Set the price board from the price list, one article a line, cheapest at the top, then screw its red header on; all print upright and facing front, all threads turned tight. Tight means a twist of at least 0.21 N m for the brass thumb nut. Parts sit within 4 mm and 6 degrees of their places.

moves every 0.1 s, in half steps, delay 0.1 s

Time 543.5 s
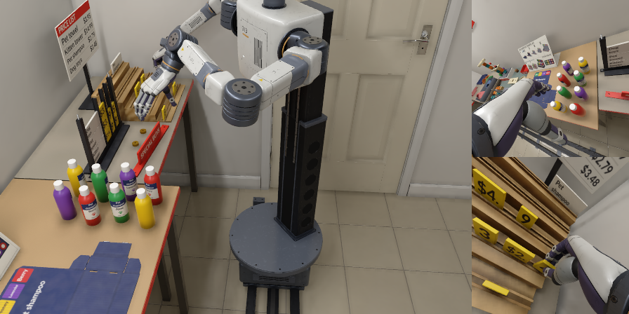C538 R401744748499600500401499510003t515536624i523554625m506553626r491540563l479538555e491649735 L433677544500600500586500552096t515512623i521394624m504394625r487393622l472396602e500640487

R490402469502500500500e521442501 Le500500498
R478416437504500499500e508452500
R468434413504500499500
R463448400504500499500
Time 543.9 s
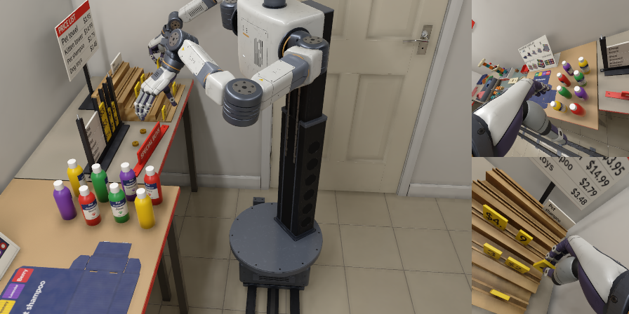C538 R399726740500600502401500510003t515536624i523554625m506553626r491540563l479538555e494638735 L433677544500600500586500552096t515512623i521394624m504394625r487393622l472396602e500640487

R460448399504500501500
R462446398504500501500
R462448398504500501500e469514500
R464448398504500501500e458516496
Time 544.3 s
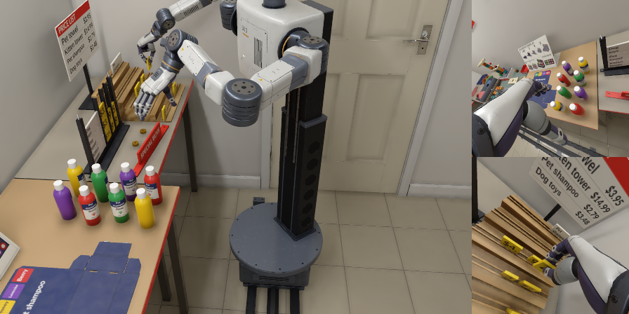C538 R391716720499600505401499510003t515536624i523554625m506553626r491540563l479538555e491637735 L433677544500600500586500552096t515512623i521394624m504394625r487393622l472396602e500640487

R462448398504500501500e445512493
R462448398506500499500e436508491
R462448398
R462448396504500499500
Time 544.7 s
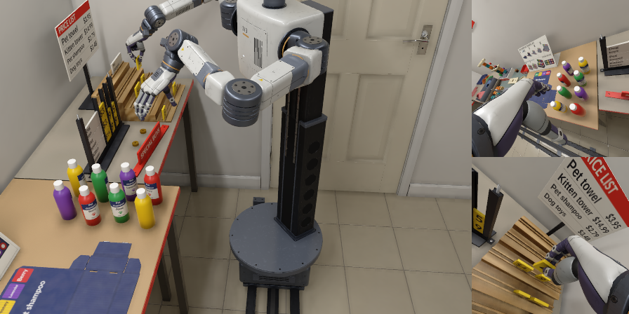C538 R384705700499600509401498510003t515536624i523554625m506553626r491540563l479538555e481639734 L433677544500600500586500552096t515512623i521394624m504394625r487393622l472396602e500640487

R462448398504500501500
R462448398506500500500
R463448400506500500500
R462446396
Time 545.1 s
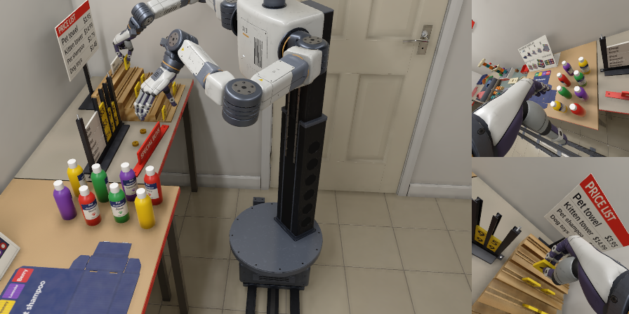C538 R376695680499599513401498510003t515536624i523554625m506553626r491540563l479538555e464640730 L433677544500600500586500552096t515512623i521394624m504394625r487393622l472396602e500640487

R462450398504500499500
R461462394506500499500
R461480392506500500500
R460500388506500500500
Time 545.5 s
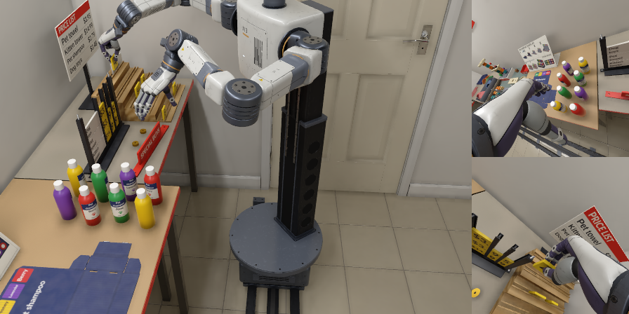C538 R369686659499599516401498510003t515536624i523554625m506553626r491540563l479538555e445640719 L433677544500600500586500552096t515512623i521394624m504394625r487393622l472396602e500640487

R461514392506500500500e415498414 Le500500498
R466524407e429500423
R474524430504500501500e450500438
R486516460
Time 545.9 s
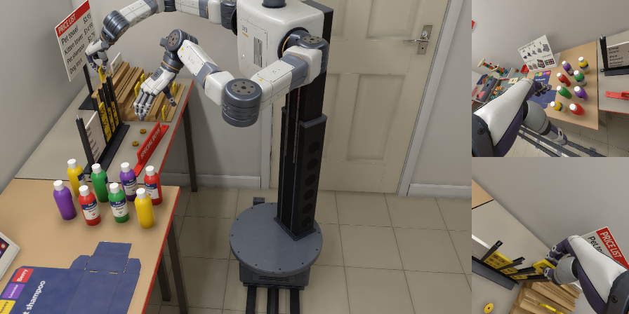C538 R362689639499598520401497510003t515536624i523554625m506553626r491540563l479538555e428640703 L433677543500600500586500552096t515512623i521394624m504394625r487393622l472396602e500640487

hold
hold
hold
hold
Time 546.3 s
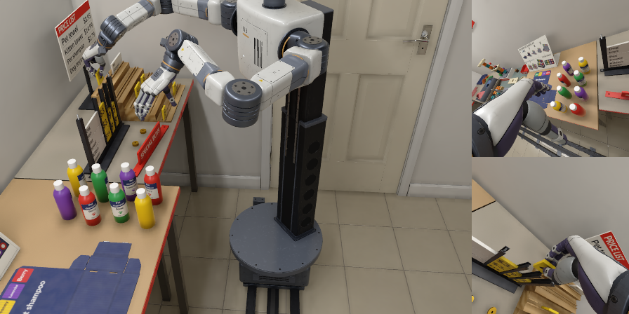C538 R360690636499598521401497510003t515536624i523554625m506553626r491540563l479538555e425641698 L433677544500600500586500552096t515512623i521394624m504394625r487393622l472396602e500640487

R500504498501496498500
R498506499503494495500
R498506499506492492500
R500506498506494492500
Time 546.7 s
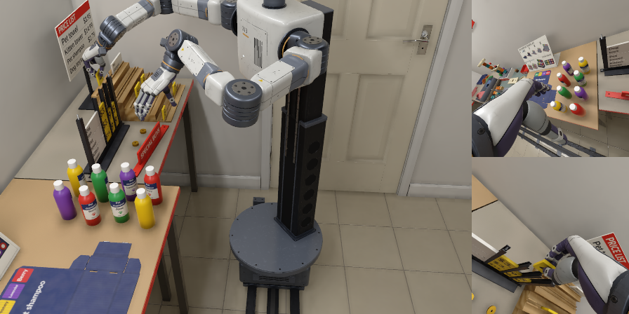C538 R360691636500598522400499508003t515536624i523554625m506553626r491540563l479538555e424641698 L433677544500600500586500552096t515512623i521394624m504394625r487393622l472396602e500640487

R500510498
R500514498501498498500
R500514498
R500512498
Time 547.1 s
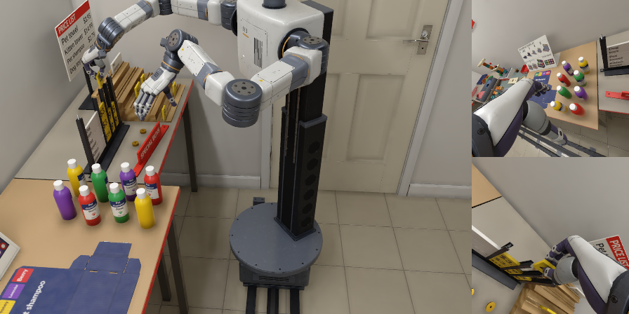C538 R360693636503597524400502505003t515536624i523554625m506553626r491540563l479538555e424641696 L433677544500600500586500552096t515512623i521394624m504394625r487393622l472396602e500640487

R499508496
R500504494498500500500
R500502500486500501500
R500504510474500502500
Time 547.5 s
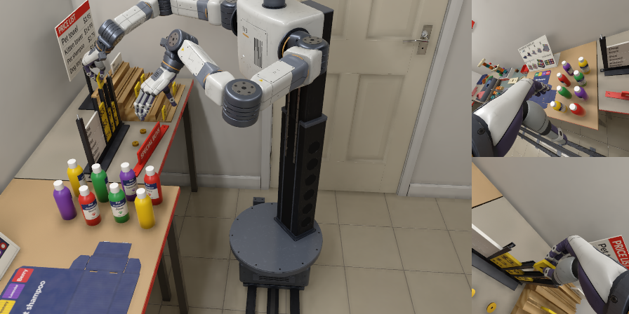C538 R360694635503597523400502505003t515536624i523554625m506553626r491540563l479538555e423641696 L433677544500600500586500552096t515512623i521394624m504394625r487393622l472396602e500640487

R503506520470500503500
R502510518474500502500
R503526512484500502500
R501544504492500500500
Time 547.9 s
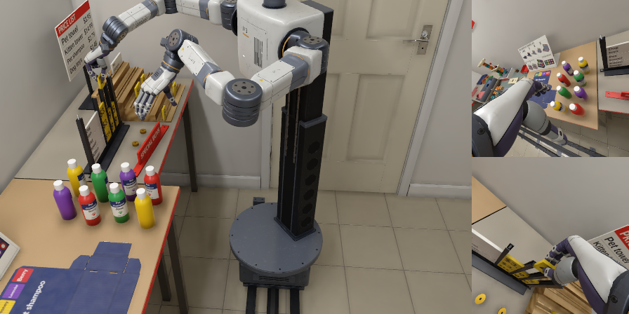C538 R360696637501600506400501505003t515536624i523554625m506553626r491540563l479538555e429642704 L433677544500600500586500552096t515512623i521394624m504394625r487393622l472396602e500640487

R500570500
R498584500
R500562500
hold
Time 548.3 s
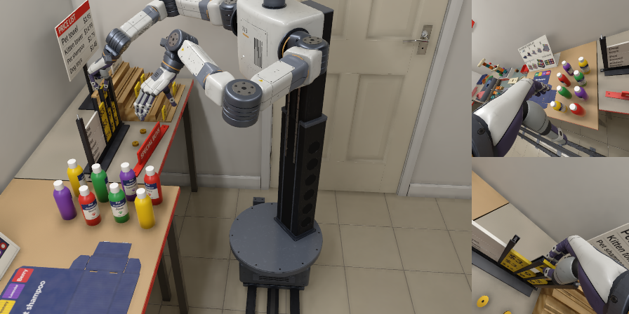C538 R360710638502600504400501505003t515536624i523554625m506553626r491540563l479538555e429645704 L433677544500600500586500552096t515512623i521394624m504394625r487393622l472396602e500640487

hold
hold
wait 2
Rt502517494i499492497m500492496
Rt500506498i500497499m500497499
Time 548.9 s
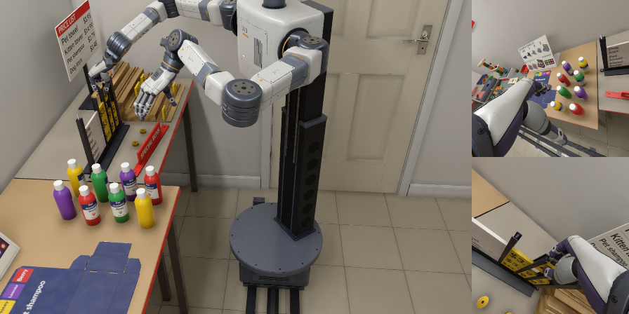C538 R360711638501600504400501505003t515536624i523554625m506553626r491540563l479538555e429646704 L433677544500600500586500552096t515512623i521394624m504394625r487393622l472396602e500640487

R500500500t500499500i500501500m500501500
Rt500497500i500503500m499503500
Rt500495500i500505500m499505500
Rt500484500i500516500m500519499r500500502l500500502
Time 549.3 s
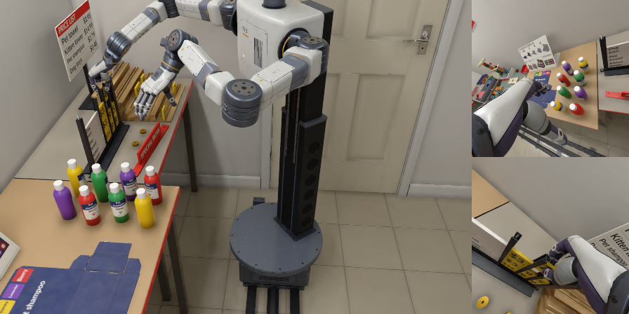C538 R360711638501600504400501505008t515533624i523556625m506556626r491540563l479538555e429646704 L433677544500600500586500552096t515512623i521394624m504394625r487393622l472396602e500640487

Rt500488500m501516499
Rt500493500
Rr499500502l500500502
hold
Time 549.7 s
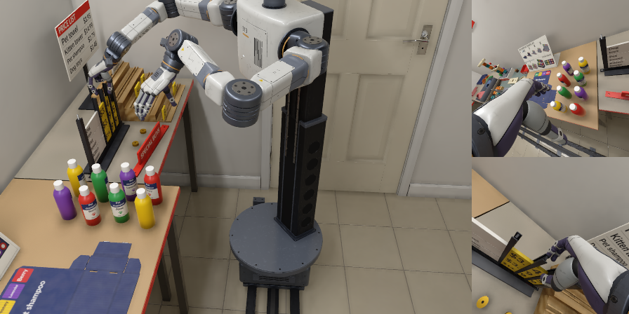C538 R360711638501600504400501505036t515521624i523572625m506572625r490540565l479538557e429646704 L433677544500600500586500552096t515512623i521394624m504394625r487393622l472396602e500640487

R500494500
R502470501m500499500l500501501
R507444504
R530434521500502500500
R557442539l500500501
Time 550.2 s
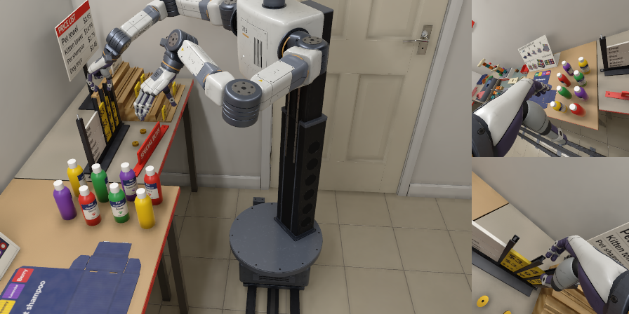C538 R361706638501600504400501505036t515521625i523572625m506572625r490540566l479539559e430645705 L433677544500600500586500552096t515512623i521394624m504394625r487393622l472396602e500640487

R582468556498502500500
R590496562498502500500
R584536557498502500500
R574566549
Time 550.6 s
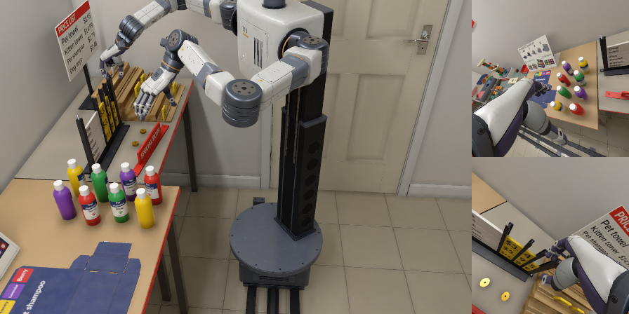C538 R375699647500600503400500506035t515521625i523572625m506572625r490540566l478539560e442642717 L433677544500600500586500552096t515512623i521394624m504394625r487393622l472396602e500640487

R567584545498502499500
R565586544
R567586545498502500500e543496524 Le500500498
R567584545e538496519 Le500500498
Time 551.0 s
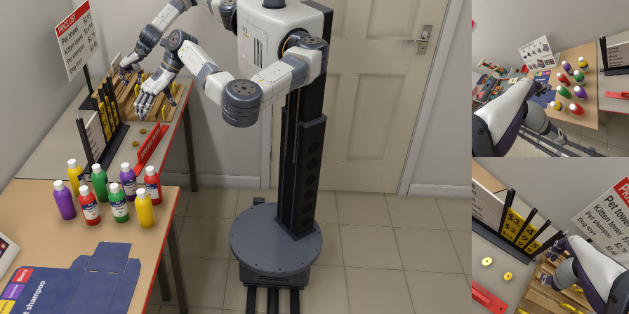C538 R389713657500600501400500507035t515521625i523572625m506572625r490540566l478539560e453640724 L433677544500600500586500552096t515512623i521394624m504394625r487393622l472396602e500640487

R567584547498502500500e531494517
R567584545e521492511
R565586544e512496507
R562584540500502500500
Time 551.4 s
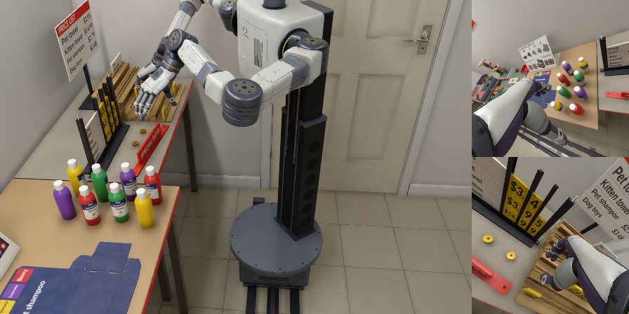C538 R402730666500600500400500509035t515521625i523572625m506572625r490540566l478539560e459639728 L433676544500600500586500552096t515512623i521394624m504394625r487393622l472396602e500640487

R545576530
R527566518
R510540506
hold
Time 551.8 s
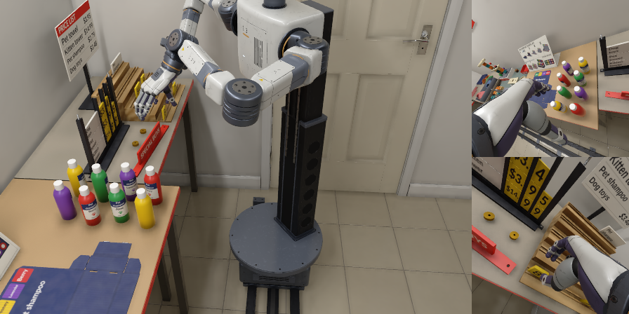C538 R411745672499600500400499509035t515521625i523572625m506572625r490540566l478539560e457640727 L433677544500600500586500552096t515512623i521394624m504394625r487393622l472396602e500640487

hold
hold
hold
hold
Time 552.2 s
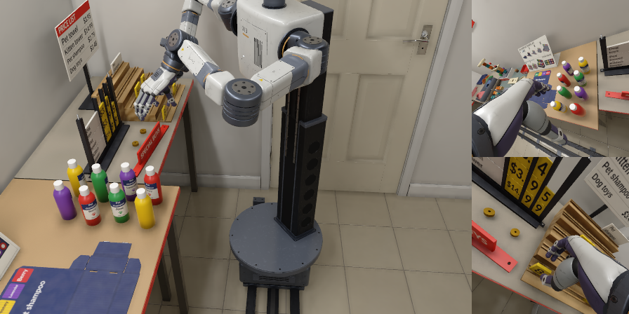C538 R412747672500600500400500509035t515521625i523572625m506572625r490540566l478539560e456641726 L433677544500600500586500552096t515512623i521394624m504394625r487393622l472396602e500640487

R499512502498500499500t500506500i500496500m500495500
R499522504
R499532504500502498500t500505500i500496500m500495500
R500532502t500505500i500496500m500495500
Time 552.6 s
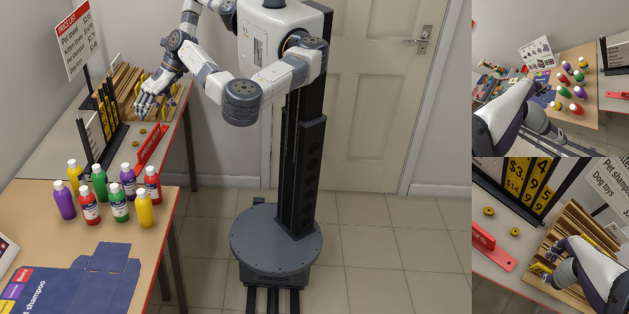C538 R411749673500600499400500510028t515525625i523569625m506568625r490540566l478539560e455641726 L433677544500600500586500552096t515512623i521394624m504394625r487393622l472396602e500640487

R500528500t500505500i500496500m500495500
R500520500i500496500m500495500
Rt500504500i500496500m500495500
R500504500t500505500i500496500m500495500
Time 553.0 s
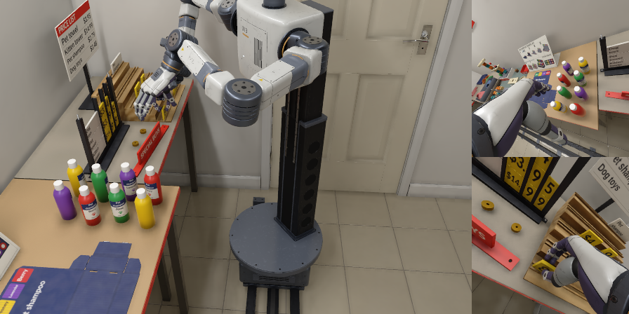C538 R411754673501600500401501511017t515531625i523564625m506562625r490540566l478539560e451644723 L433677544500600500586500552096t515512623i521394624m504394625r487393622l472396602e500640487

Rt500505500i500496500m500495500
Rt500505500i500495500m500495500
Rt500505500i500495500m500495500
Rt500500499i500495500m500500499
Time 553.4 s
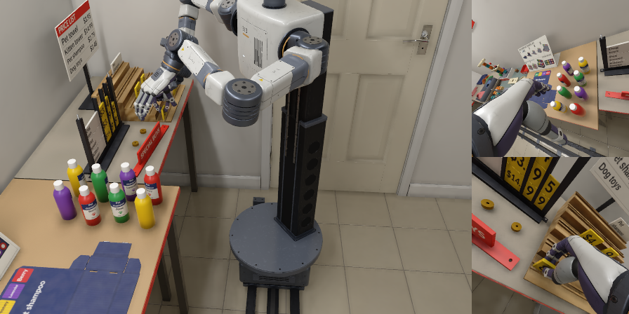C538 R411755673501600500401501510007t515536625i523559625m506556626r490540566l478539560e451644723 L433677544500600500586500552096t515512623i521394624m504394625r487393622l472396602e500640487

Rt500500499i500495500m500501499
Rt500507498i500498499m500496498
Rt501517495i499496498m499491497r500501498l501501498
Rt502525491i498492496m499489495r500500497
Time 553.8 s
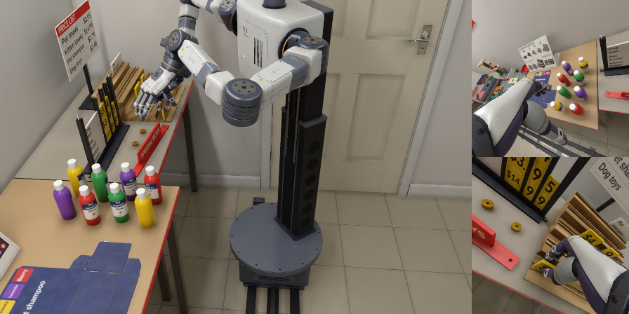C538 R411755673501600500401501510005t515535625i524555626m506556625r490540566l478539560e451644723 L433677544500600500586500552096t515512623i521394624m504394625r487393622l472396602e500640487

Rt503525490i498489495m499488494l501500497
Rl501499497
hold
Rt502524490l501499498
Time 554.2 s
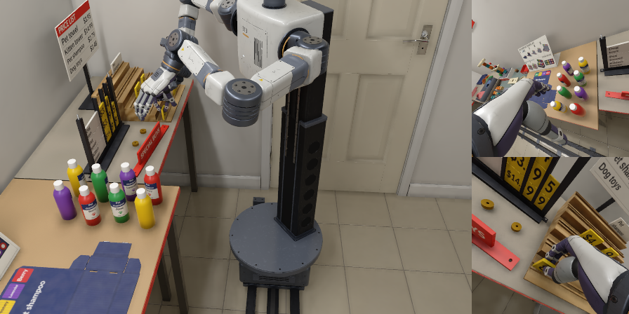C538 R411755673501600500401501510002t515538624i524555625m507555625r490540563l479539557e451644723 L433677544500600500586500552096t515512623i521394624m504394625r487393622l472396602e500640487

Ri497490496
hold
hold
hold
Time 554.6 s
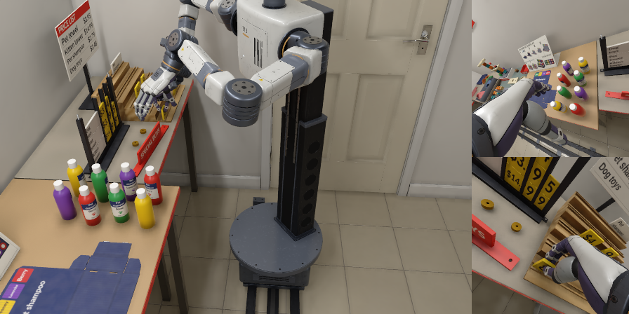C538 R411755673501600500401501510002t515538624i524556625m507555625r490539563l479538555e451644723 L433677544500600500586500552096t515512623i521394624m504394625r487393622l472396602e500640487

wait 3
R500470500
R498438499
R484410492502500501500
R469400483
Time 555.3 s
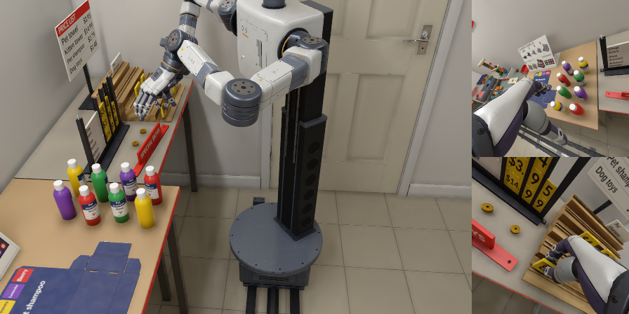C538 R411749673501600500401501511002t515538624i524556625m507555625r490539563l479538555e455641725 L433677544500600500586500552096t515512623i521394624m504394625r487393622l472396602e500640487

R450402473506500500500
R436408469508500500500
R429412464508498500500
R429414464508498500500
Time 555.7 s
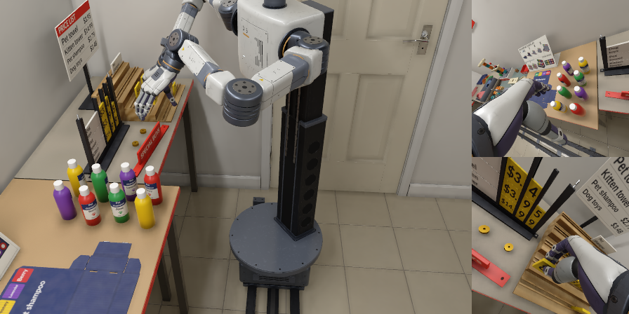C538 R403730668500600503401500511002t515538624i524556625m507555625r490539563l479538555e460638728 L433677544500600500586500552096t515512623i521394624m504394625r487393622l472396602e500640487

R431414464508500500500
R431412464509500502500
R429412464509500502500
R429412464509500502500
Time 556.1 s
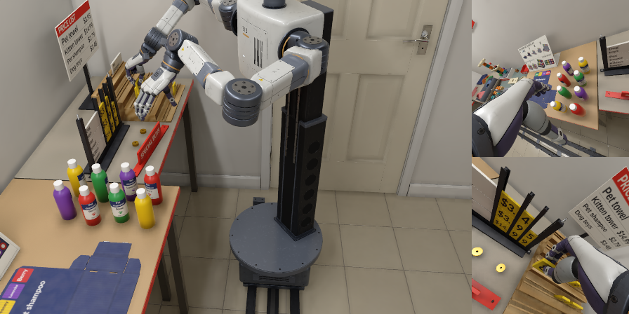C538 R389713662500600509400499510002t515538624i524556625m507555625r490539563l479538555e453640725 L433677544500600500586500552096t515512623i521394624m504394625r487393622l472396602e500640487

R432414466508500500500
R429414464508500500500
R427420463509500502500
R427434463509500502500
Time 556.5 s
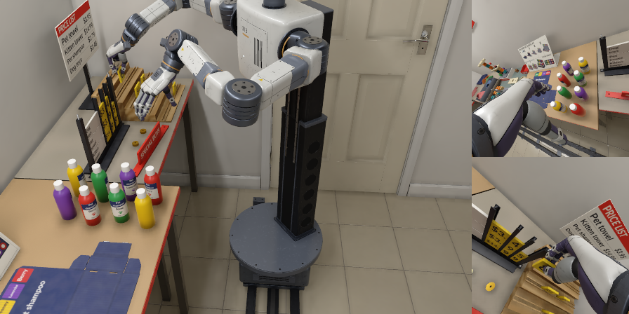C538 R375695655500599515400498510002t515538624i524556625m507555625r490539563l479538555e443642717 L433677544500600500586500552096t515512623i521394624m504394625r487393622l472396602e500640487

R438474468e449490453 Le500500498
R455508476504500501500
R474518488
R491510498502500501500
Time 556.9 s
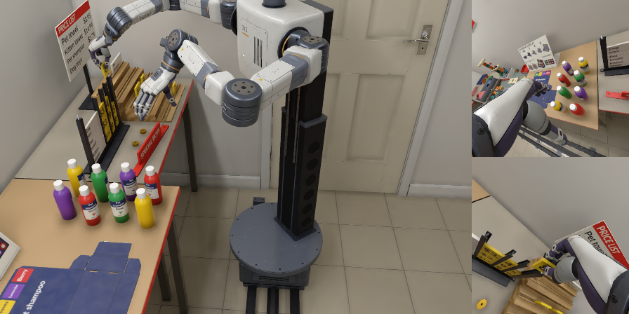C538 R362688648499598519400498510002t515538624i524556625m507555625r490539563l479538555e433641708 L433677543500600500586500552096t515512623i521394624m504394625r487393622l472396602e500640487

R500502502
hold
hold
R502508500504498499500
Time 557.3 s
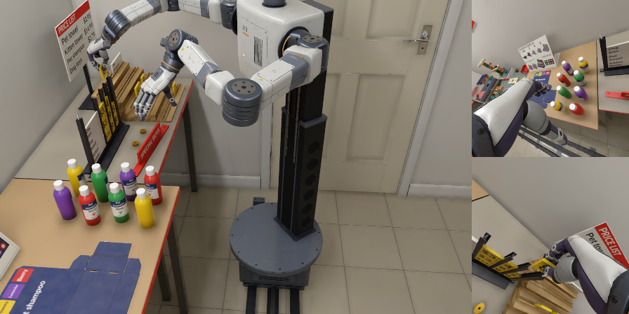C538 R361690648499598520401497510002t515538624i524556625m507555625r490539563l479538555e432641707 L433677544500600500586500552096t515512623i521394624m504394625r487393622l472396602e500640487

R503514497506496499500
R504516499506496499500
R502514500
R502514500
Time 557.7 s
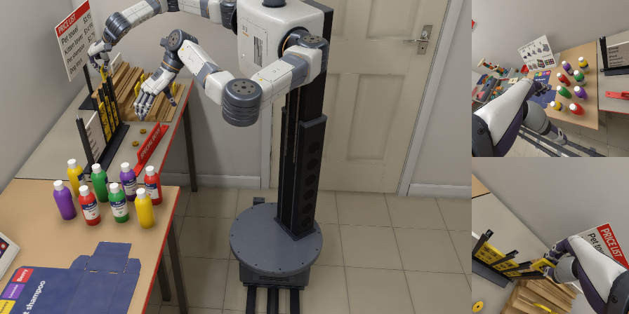C538 R362692648499597523400497508002t515538624i524556625m507555625r490539563l479538555e431642707 L433677544500600500586500552096t515512623i521394624m504394625r487393622l472396602e500640487

R501514498
R499508496
R499504494498500500500
R500502500486500501500
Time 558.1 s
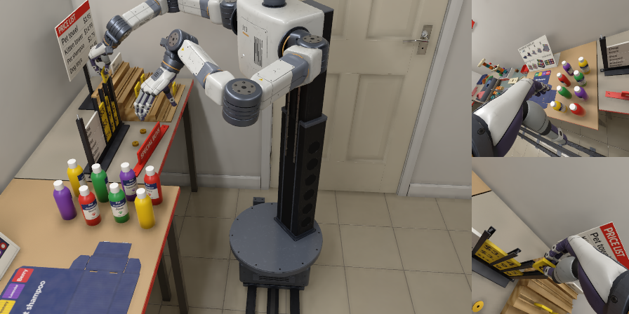C538 R362694648499597523400497507002t515538624i524556625m507555625r490539563l479538555e431642706 L433677544500600500586500552096t515512623i521394624m504394625r487393622l472396602e500640487

R502504510474500502500
R502506518470500503500
R502512518474500502500
R501526512484500502500
